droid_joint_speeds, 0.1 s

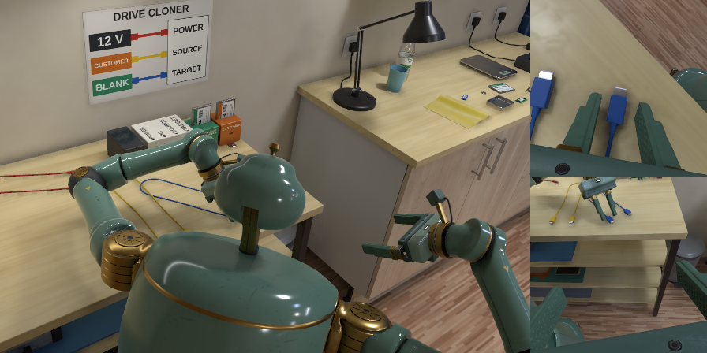R joints 95 113 -27 136 -42 70 -54, 360 -243 223, 41 76 -50, 91 -41 11, 110. L joints 102 52 -65 114 -102 95 -55, 524 134 24, 0 -55 -84, -100 -2 1, 35. Torso joints 108. Base. Camera -563 -185 938, 80 19 -57, 30 -95 12

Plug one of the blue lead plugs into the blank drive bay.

[-0.01, 0.00, 0.00, 0.00, 0.00, 0.00, 0.00, 0.00, -0.06, 0.03, -0.01, 0.02, -0.02, -0.05, -0.01, 0.68, 0.000, 0.000, 0.000, 0.00]
